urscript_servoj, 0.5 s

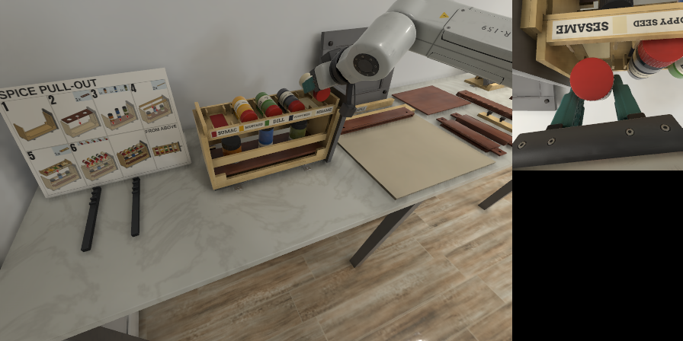R joints 65 89 -82 91 -122 53 -150, 991 -175 255, 80 -7 -60, -1 99 -14, 41. Torso joints 377. Base. Head -20 46. Camera 518 167 499, 65 -24 -72, -34 -94 0
servoj([1.1263, 1.5585, -1.4349, 1.5812, -2.1258, 0.9307, -2.6216])
rq_move(143)
set_torso([0.377])
set_base([0.000, 0.000, 0.0000])
set_head([-0.3492, 0.8025])

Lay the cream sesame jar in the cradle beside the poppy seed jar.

servoj([1.1263, 1.5288, -1.4617, 1.5820, -2.1652, 0.9061, -2.6054])
rq_move(172)
set_head([-0.3496, 0.8037])
